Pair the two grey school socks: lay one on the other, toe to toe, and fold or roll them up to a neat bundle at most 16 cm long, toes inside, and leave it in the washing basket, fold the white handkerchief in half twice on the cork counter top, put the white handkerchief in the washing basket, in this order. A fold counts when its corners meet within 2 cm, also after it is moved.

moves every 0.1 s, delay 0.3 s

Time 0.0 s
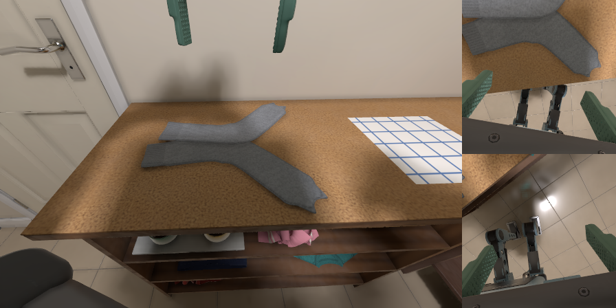C543 R574524257500600500595500468110e612478192 L503510311500600501595500468110e436493300 E519543

hold
R500497500 L500497499
R500490499e503494501 L499489499e499489496
R499481498e504487501 L499480498e499480494
R499475499501500500500e502482501 L500475498501500500500e501477494
R500476500e500481501 L500477500e502479495
R501479501e500481501 L501479501e501479496
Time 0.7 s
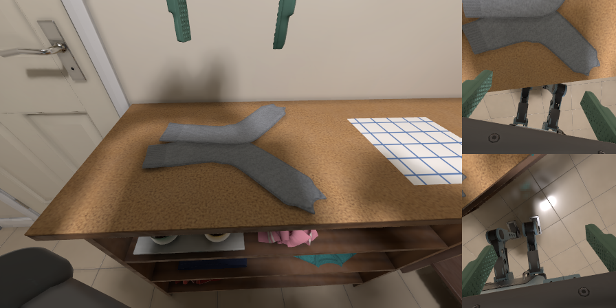C543 R574523258500600500595500468110e613479193 L503509312500600501595500468110e436492300 E519543

R500480501e500481501 L501480502e501480496
R500483501e500482501 L500483502e500481497
R500490501499500500500e501485502 L500490501e498485499
L500498501499500500500
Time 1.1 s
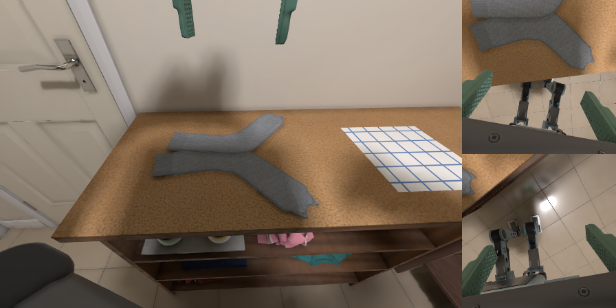C543 R575523261500600501595500468110e614480196 L504509315500600501595500468110e438492300 E519543

hold
hold
hold
R500499500
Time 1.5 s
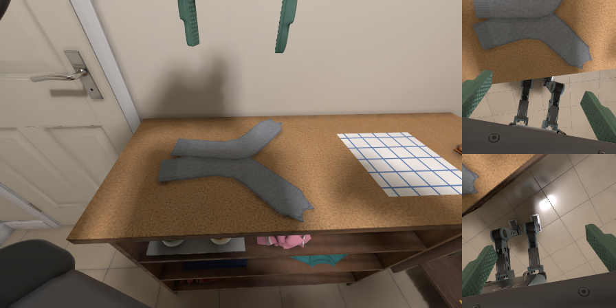C543 R576525263500600500595500468110e615481198 L505512316500600500595500468110e438493302 E519543

E493500
E471502
E439503
E408505
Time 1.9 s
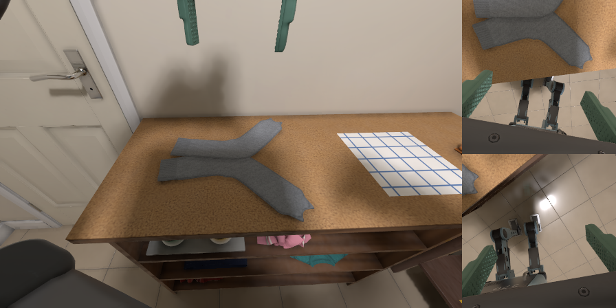C543 R576525263500600500595500468110e615481199 L504511316500600500595500468110e438493301 E519543

E389506
E390506
E410505
E444503
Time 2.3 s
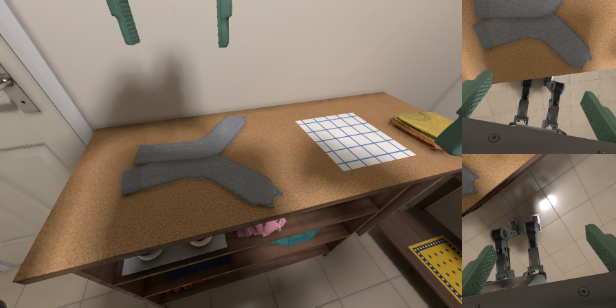C544 R561524285500600500600500501110e619481237 L476511312500600500600500501110e418493276 E500544

hold
hold
hold
hold
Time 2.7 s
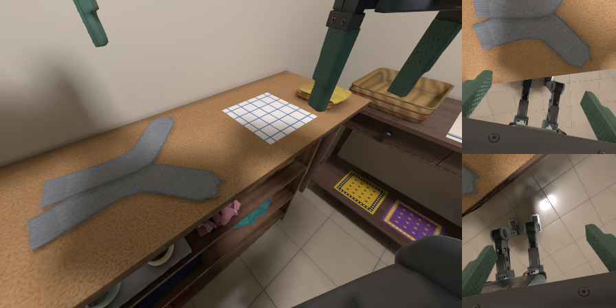C545 R541524300500600500595500531110e611481272 L452510299500600500595500531110e408492248 E482545

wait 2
B500500501
B501500508
B501499522
B502499539
B503499552
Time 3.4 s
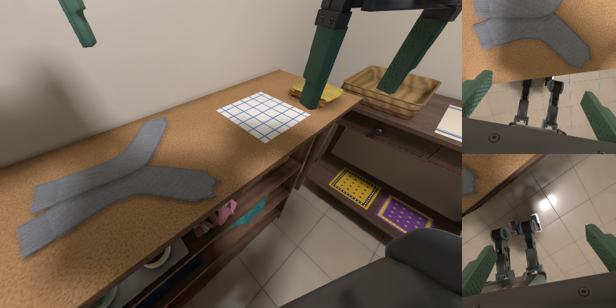C545 R541524300500600500595500532110e611481274 L451510299500600500595500532110e407492246 E481545

B504499562
B505498567
B505498569
B504499567
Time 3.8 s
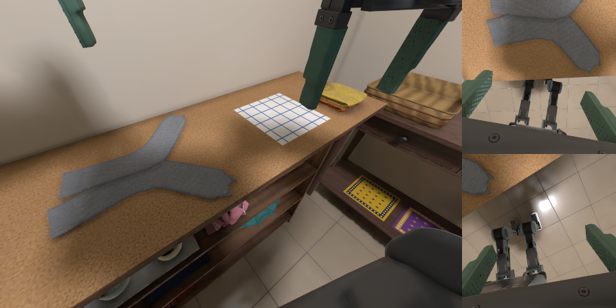C545 R541524300500600500595500532110e609481276 L451510299500600500595500532110e406492244 E481545

B503499560
B503499550
B502499537
L501500501 B501499521
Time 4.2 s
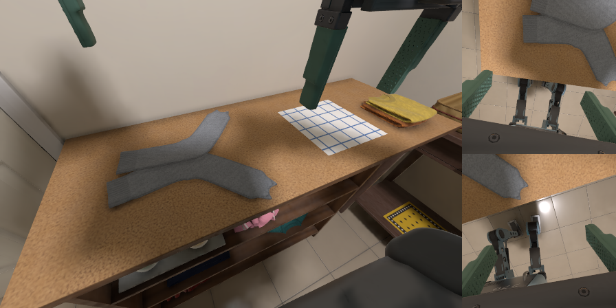C545 R541524300500600500595500532110e609480275 L451510299500600500595500532110e407492244 E481545

hold
hold
hold
hold
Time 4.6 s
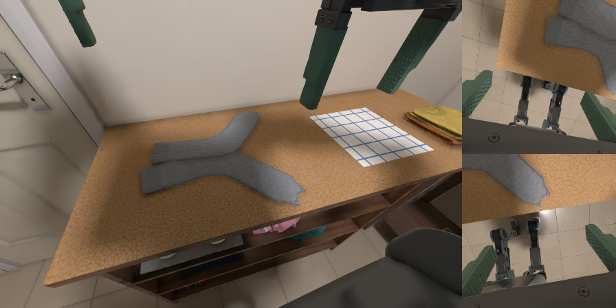C545 R541524300500600500595500532110e611480273 L451510299500600500595500532110e408492247 E481545

R500500500500500500460 L500508506500493500460
R500500500500500500460 L501516512500486500460
R500500500500500500460 L501524518500480500460
R500500500500500500460 L501528522501476500460
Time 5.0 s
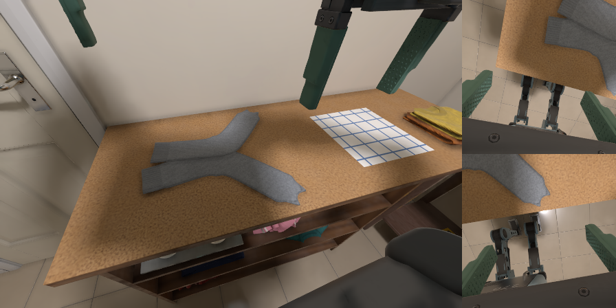C545 R541524300500600500595500532110e611481273 L451511299500600501594500534110e408493247 E481545

R500500500500500500473 L501531523501475500471
L501530523501474500500
L501530523501474500500e504508508
L501530523501474499500e505508509
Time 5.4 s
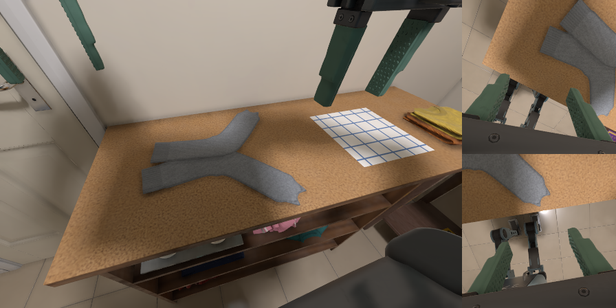C545 R541524300500600500595500532055e611480273 L452522308500600501579500562057e409497251 E481545

L501530522501474499500e505510510
L500530522501475500500e506511511
L500530523501475500500e509511513
L501530523501474500500
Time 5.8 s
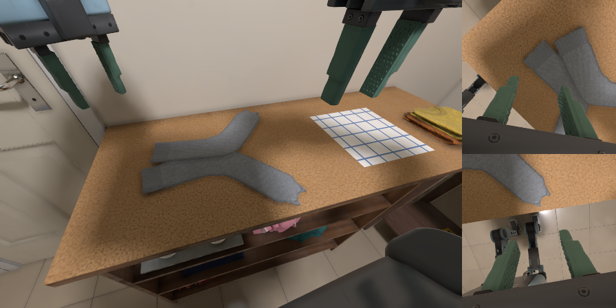C545 R541524300500600500595500532050e611481273 L452535318500600502548499587050e411501256 E481545

L501530523501474500500
L501529523501474500500
L501530523501474500500
L501530522501475500500
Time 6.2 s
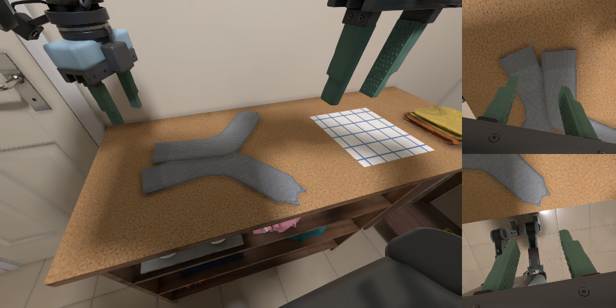C545 R541524300500600500595500532050e611481273 L452547327499600502516498599050e414505260 E481545

L501530523501475500500
L500529522501475500500
L500524518501480500500
L500516513501486500500
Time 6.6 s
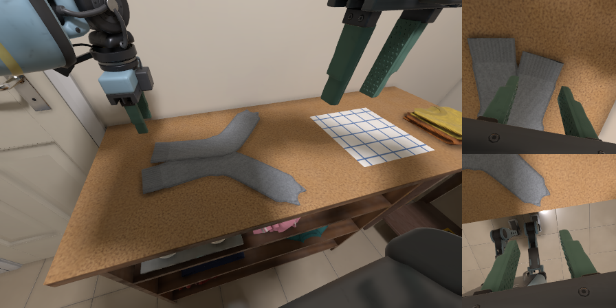C545 R541524300500600500595500532050e611480273 L453562338499600503472497596050e422514268 E481545

L501508507501492500500
hold
hold
hold
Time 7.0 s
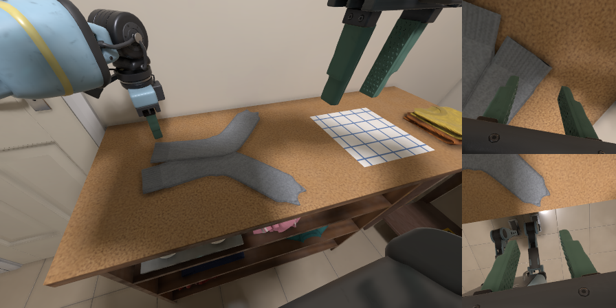C545 R541524300500600500595500532050e611480273 L453571345498600503447496585050e427519271 E481545

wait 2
R499500500499501502500
R498500499498502504500
R497500498497503506500e506503498
R495500497496504508500
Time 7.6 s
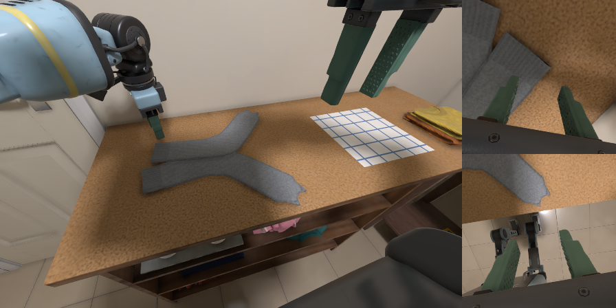C545 R541524300500600500595500532050e611481273 L453571345498600503446496584050e427519271 E481545

R494499496494505510500e509505497
R493498496493506512500e511506496
R491496497493507515500e513508496
R490495497491508517500e515510496
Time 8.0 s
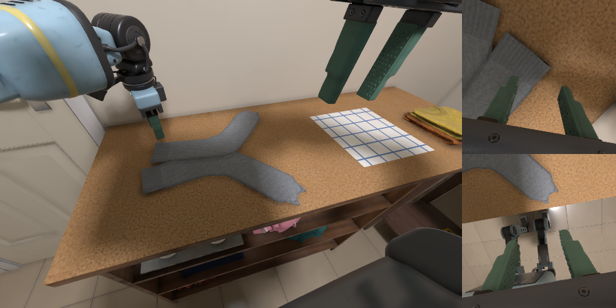C545 R539524299489599494596512527050e615483272 L453571345498600504446496584050e427519271 E481545

R490492498490510518500e516512496
R489488499489511520500e517514496
R488483501487512522500e518516495
R488479504486514524500e519518495
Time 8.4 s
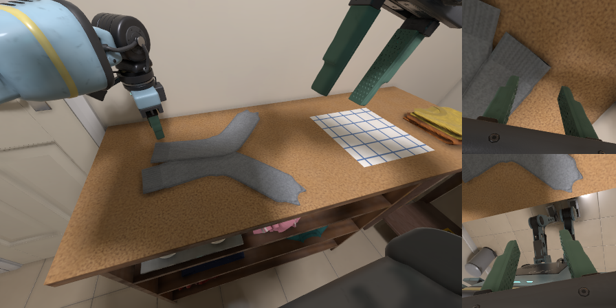C545 R535522298465593485592537513050e621487271 L453571345498600504446496584050e427519271 E481545

R490475507484515526500e520521495
R493472511482516527500e520523495
R497468517480517528500e520525496
R502465522479518529500e520527496
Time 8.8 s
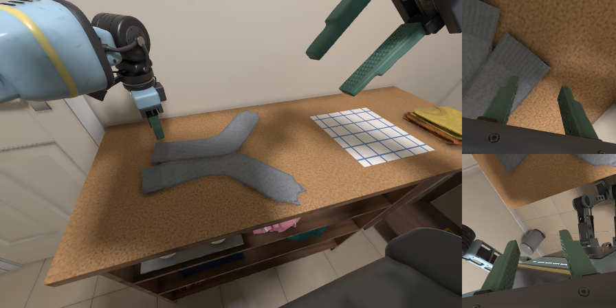C545 R530514299433571478574566486050e629495268 L453571345498600503446496584050e427519271 E481545

R508465528476518530500e519530497
R514466535473519531500e517533498
R521470543471519531500e515535499
R528477549468518530500e513535500
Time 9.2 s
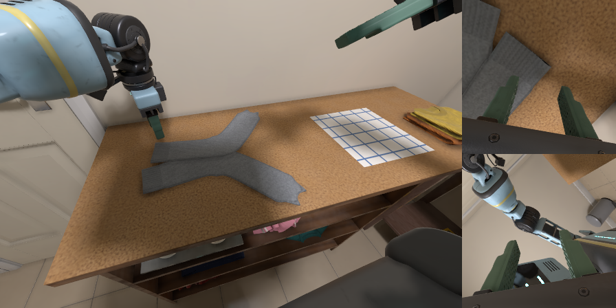C545 R529500307406529484533579448050e638506267 L453571345498600504446496584050e427519271 E481545

R533486554465517530500e512538501
R536498557462517529500e509541503
R536514559459515528500e506543505
R533529559457512527500e504544506
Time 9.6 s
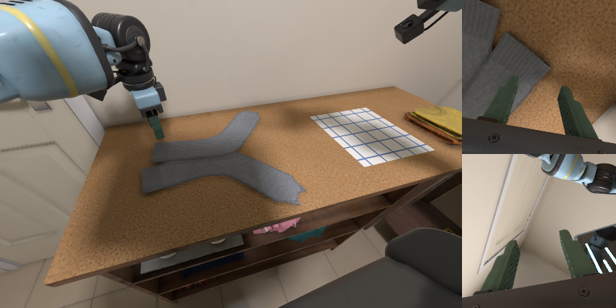C545 R539488326402481510482548414050e643522267 L453571345498600504446496584050e427519271 E481545

R527546556454510526500e500544508 Le500499500
R519561551452507524500
R508570543452504521500
R501574539454503517500e488540515
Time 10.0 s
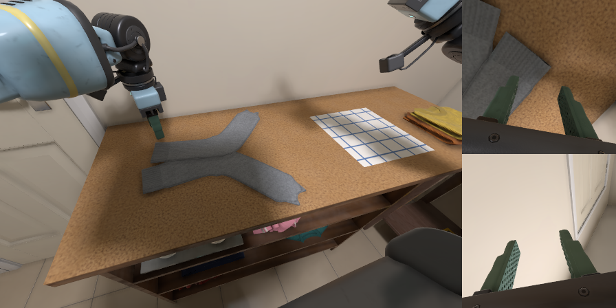C545 R554497352421462548458476413050e645540269 L453571345498600504446496584050e427519271 E481545

R498573537458504513500
R499566537463505508500
R502558538468507504500
R500550535472507501500
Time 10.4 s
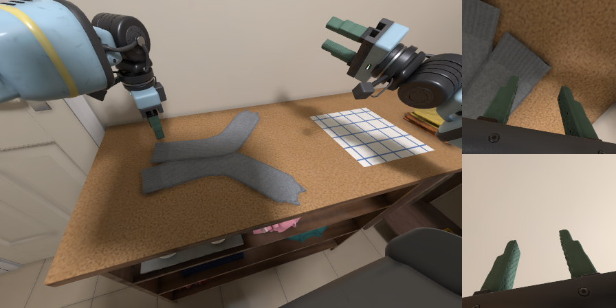C545 R557527371433485573471415456050e640558275 L453571345498600504446496584050e427519271 E481545

R494547530473505500500
R488543525474504498500
R481540518475502496500
R475535512476500495500e468499530
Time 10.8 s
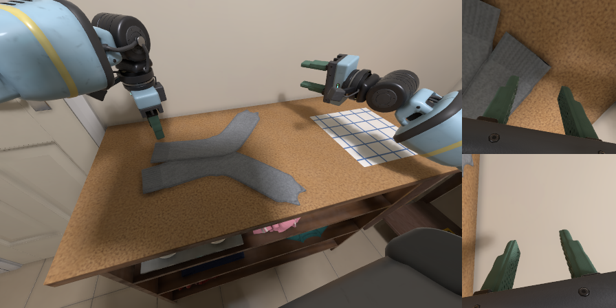C545 R555552387440518578475403503050e630567286 L453571345498600504446496584050e427519271 E481545

R472530506476499494500e468493529
R471523501477498492500e467489528
R471517496479498491500e466486527
R472511493480498489500e466482524
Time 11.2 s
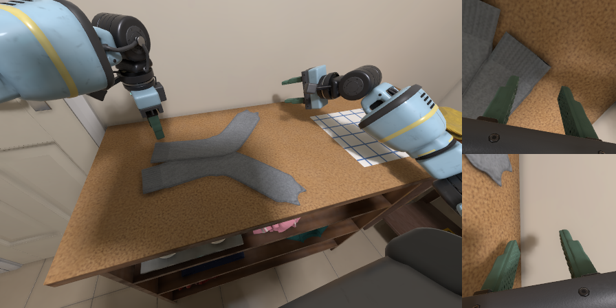C545 R545569394443549566469413538050e615568299 L453571345498600503446496584050e427519271 E481545

R474506490481497488500e465478523
R475501487483497487500e465476520
R475500486485496486500e465474517
R474500486487496486500e463474515
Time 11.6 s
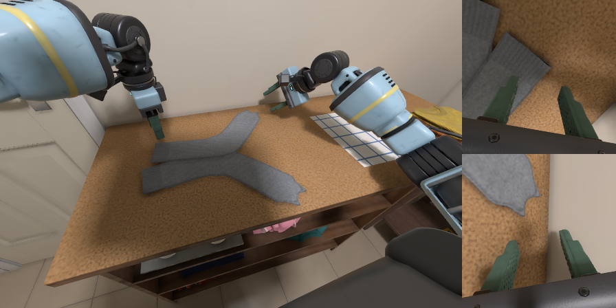C545 R533575392450575544456435562050e600560310 L453571345498600503446496584050e427519271 E481545

R475502487490496486500e466475511
R477503489493496487500e470477507
R481502492496497488500e471480506
R484500494497498489500e474481503
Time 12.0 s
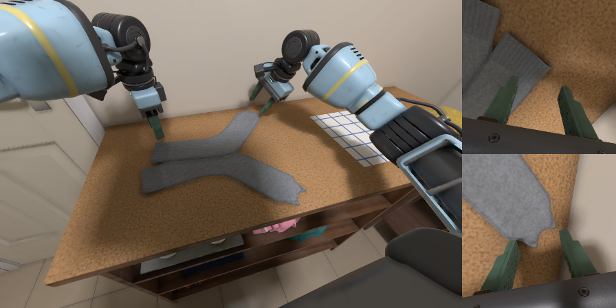C545 R521576386466591523441460570050e585549317 L453571345498600503446496584050e427519271 E481545

R487499495498499490500e477481502
R491496496499499490500e477482502
R493494497499500490500e477483500
R495492498500500491500e479483500
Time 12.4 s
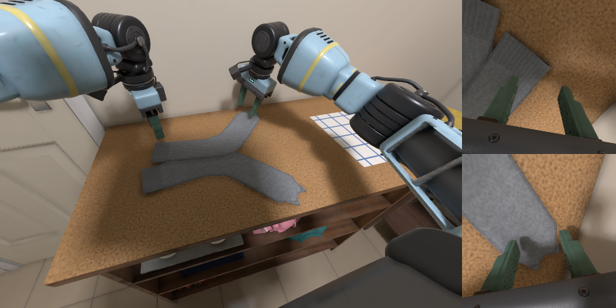C545 R513576383483597516432476570050e573540318 L453571345498600503446496584050e427519271 E481545

R497491499501501491500e483483498
R498491500501501492500e484484497
R499490500501501493500e484486498
R500489500501501493500e487487497
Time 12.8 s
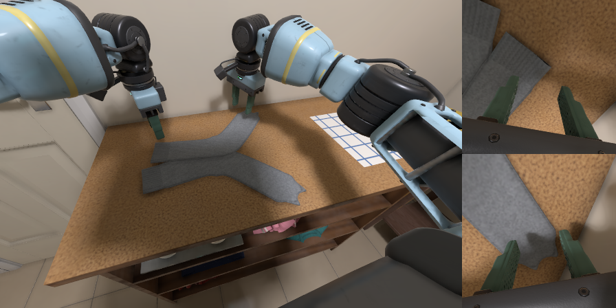C545 R511574382495599515430486570050e566534318 L453571345498600503446496584050e427519271 E481545

R500490500502501494500e489489497
R500491500502501495500e492491497
R501492501501502496500e491493497
R500493501501501497500e493494497
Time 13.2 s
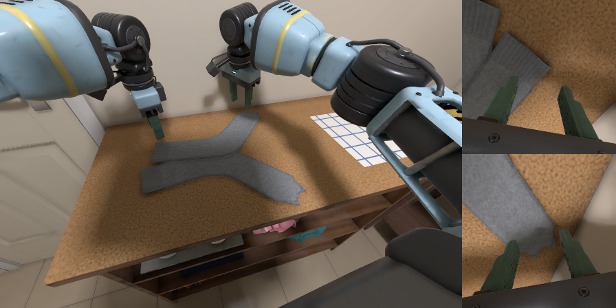C545 R510569382508598518430493571050e558527316 L453571345498600503446496584050e427519271 E481545

R500495500501501498500
R501496500
R500497500500500499500 L500499500
hold
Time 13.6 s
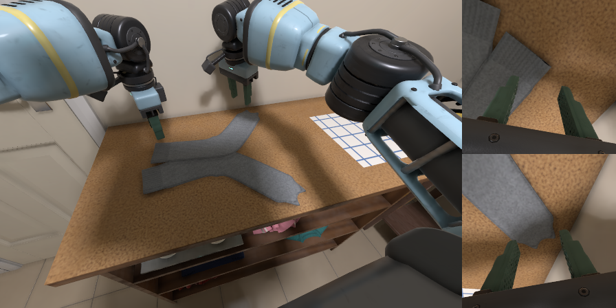C545 R511566382514597520431495572050e555524316 L453571345498600503446496584050e427519271 E481545

hold
hold
hold
R501509501 L500506500499500500500
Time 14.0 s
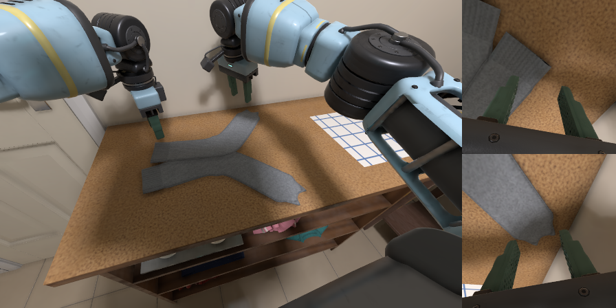C545 R511565382515597520431496572050e555524315 L453571345498600503446496584050e427519271 E481545

R501522503499500499500 L499515501498500499500
R501533505498500498500 L499522502498500498500
R500537505498500497500 L499525502497499498500
R500533504498500498500 L499522502
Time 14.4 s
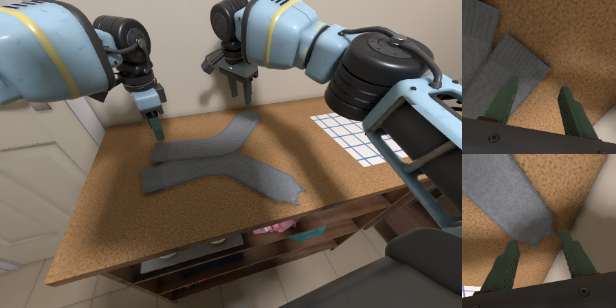C545 R511569383516597519431497572050e554526316 L453574346499600502446498584050e427521272 E481545

R500525503499500499500 L501517501498500499500
R501515502499500499500 L500510500
R501508501 L500506500
L500506500
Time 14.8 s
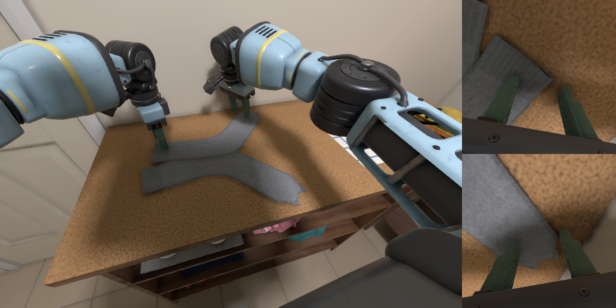C545 R511583384519597516431501572050e550534316 L453583346501600498446502584050e429527273 E481545

L500505500
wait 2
R501505501500500500460 L500505500500500501460
R501504501500500500460 L500504500500500501460
R500504501500500500460 L499504502501500501460
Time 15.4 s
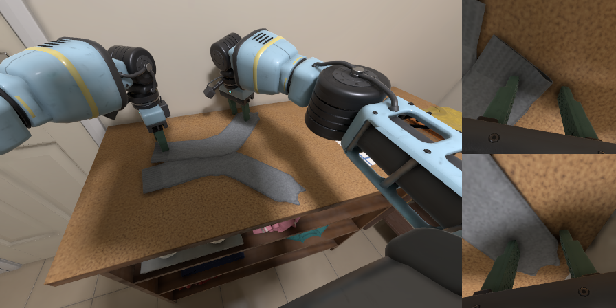C545 R511584385519597516431502572050e549535316 L453584346502600498445502584049e429528274 E481545

R498504502501500501490 L498504503501500500490
R498505502501500501490 L497504503500500500494
R500505501500500500491 L498505501500500501494
R500504501500500500480 L499504501
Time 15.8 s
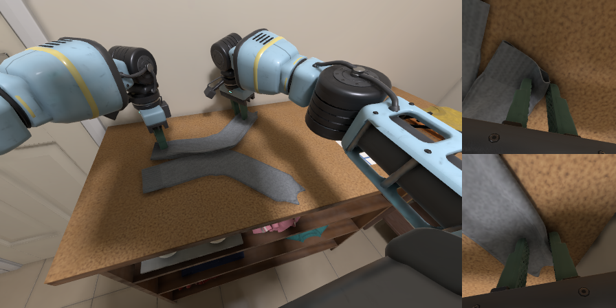C545 R511584385520597516431502572013e550535317 L453584346501600498446502584007e428528274 E481545

hold
hold
hold
hold
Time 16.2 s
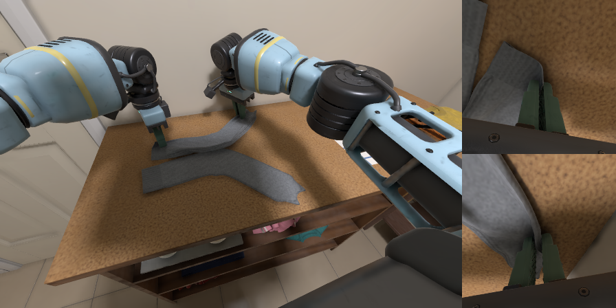C545 R511584385519597516431502572002e550535316 L453584346501600498446502584004e429527274 E481545

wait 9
R499505501
hold
R499504501
hold
hold
hold
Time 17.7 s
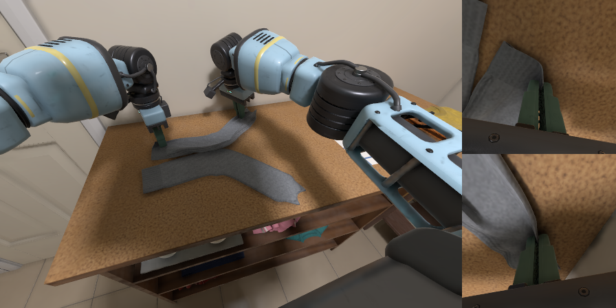C545 R511584385519597516431502572002e550534316 L453584346501600498446502584004e429527274 E481545

R499505501
hold
hold
hold
R499504501
hold
hold
R499505501
hold
hold
hold
R499504501
hold
R499505501
hold
hold
R499504501
hold
R499505501
hold
hold
hold
R499504501
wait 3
R499493500502501500500 L499494502501500501500
R498480499504501500500 L500481502503499502500
R498462497507502500500 L502464500505499503495
R499450494510503500500 L503452497506500504500
R502446493511504499500 L504448496506500504500
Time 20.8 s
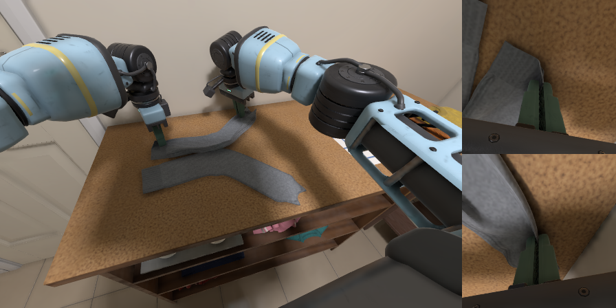C545 R511580384520596519432500573002e552532316 L453580346500600500445500584003e429525273 E481545

R505448491510505499500e513469496 L505450494506500504500
R509450487506506499500 L508453489504500503500
R513454479502507499500 L511456484502501501500
R516465470500509499500 L513465483500504500500
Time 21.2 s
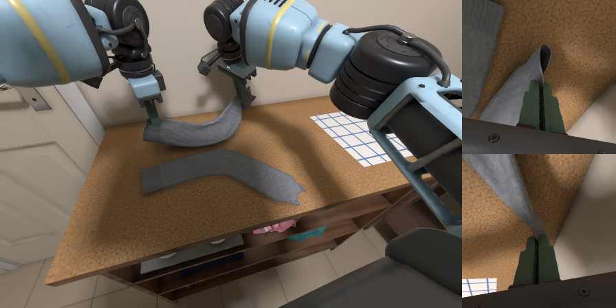C545 R511557381522592532436488576002e559521315 L455559345494599509446489583003e428512269 E481545

R518478463499511500500e525482495 L513476485499508499500
R517491461499517500500e523484494 L509490493499515499500
R515501461499523500500e517486494 L504500501500521500500
R513508459499525501500e516489495 L501506506500524500500
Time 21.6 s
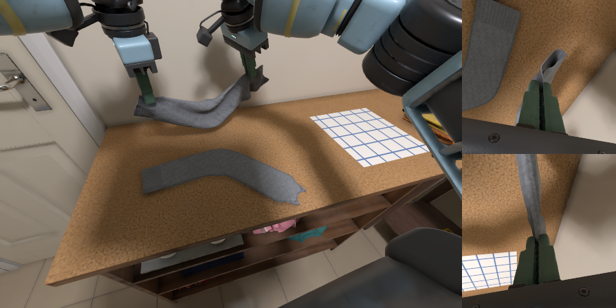C545 R518542369527591531446487583002e568511313 L460543338494599511451487586003e427503265 E481545

R513511457500525501500e520489493 L501509507501524500500
R512511460500522501500e516489493 L501509506501521500500
R510509465499519500500e513493495 L500508506501517500500
R507508474499515500500 L500506506501513500500
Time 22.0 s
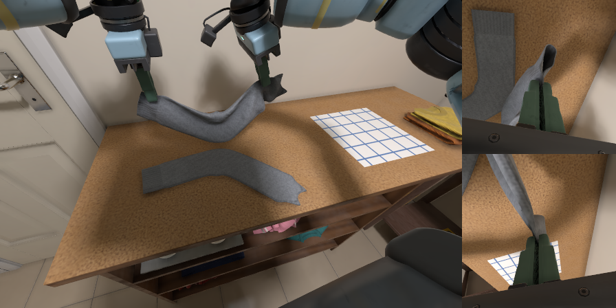C545 R525544351534592521479486597002e577505310 L461544339498599513483487598003e426505265 E481545

R505506482499510500500 L500505504500509500500
R503504491499505500500 L500503501500505500500
R501501497
hold
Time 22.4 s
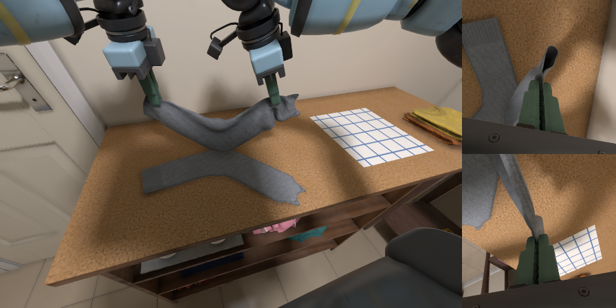C545 R528547339538592512501487599002e581504309 L461547341501599514503486599003e426508267 E481545

R499500500
hold
hold
hold
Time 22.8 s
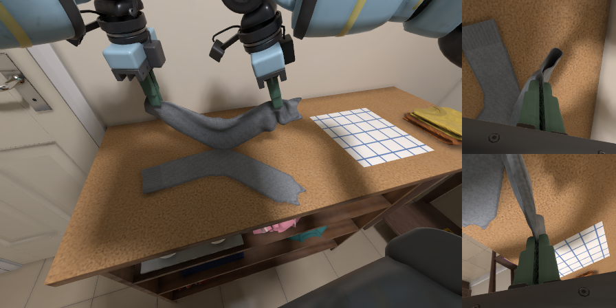C545 R528547338538592511502487599002e581504309 L461548341501599514505486599003e425508266 E481545

hold
hold
hold
hold
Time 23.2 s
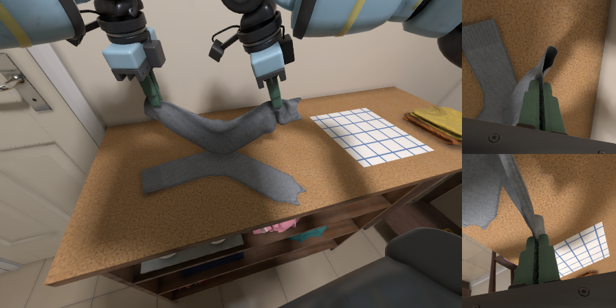C545 R528547338538592511502487599002e581504309 L461547341501599514505486599003e425508266 E481545

hold
hold
hold
hold
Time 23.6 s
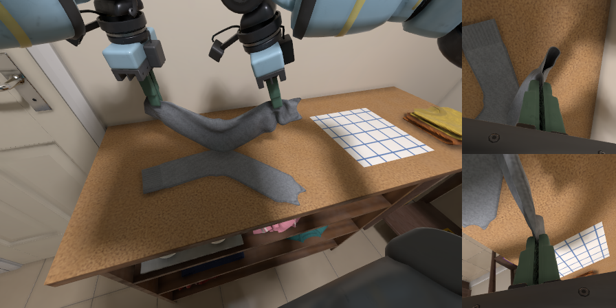C545 R528547338538592511502487599002e581504309 L461547341501599514505486599003e425508266 E481545

hold
hold
hold
R498510498501501500500 L499511498501500500500
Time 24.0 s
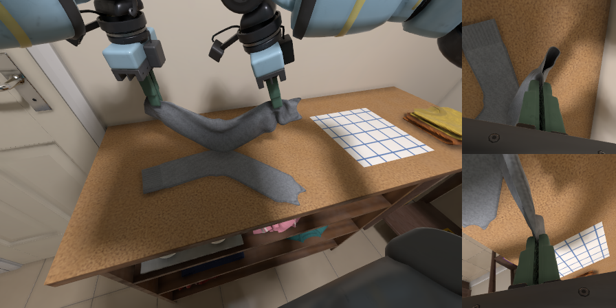C545 R528547338538592511502487599002e581504309 L461547341501599514505486599003e425508266 E481545

R496521494503502499500 L498522494502500500500
R495529486504503498500 L497529486504500500500
R495530478506503499500e501505502 L498531478506500500500e465502484
R497529472507503500500e502503501 L498530471507500499500e465500481
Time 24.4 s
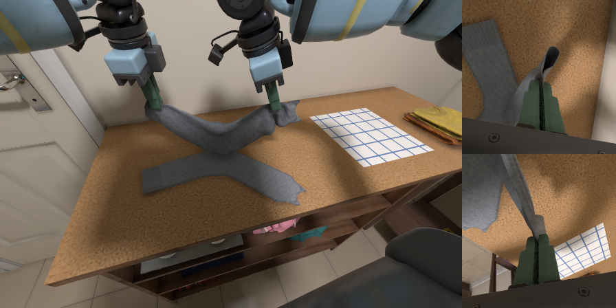C545 R528552337539591513503485599002e581506309 L461552340501599516505484599003e422510266 E481545

R498526468507504501500e502503501 L499527467506500499500
R498526468506504502500e499504502 L499526466505501499500
R498526468505504502500e496503502 L499526467505501500500
R498526467505504502500 L499526467504500500500
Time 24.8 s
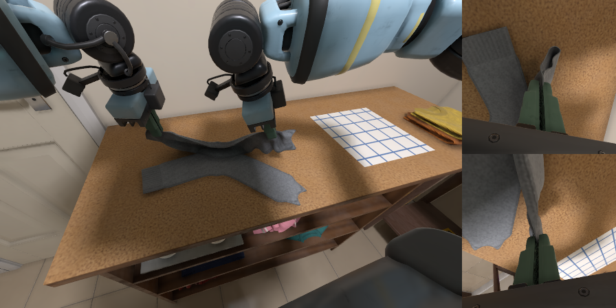C545 R526564325540590520508475597002e581507310 L460565329501597526504474597003e407510258 E481545

R498525468504504503500 L499525468503500500500
R498521475503504504500 L499521473502500499500
R499515482502503503500 L499515481502500500500
R500507490 L500508490
